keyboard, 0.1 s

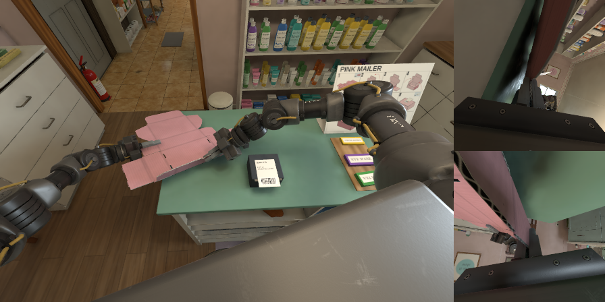R -72 561 372, -78 58 -22, 47 31 -83, 3. L -294 598 470, 86 19 48, 11 -97 20, 3. Base. Camera 659, 0 81 58, 100 0 0

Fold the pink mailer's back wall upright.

R> z24 L> w1 x3
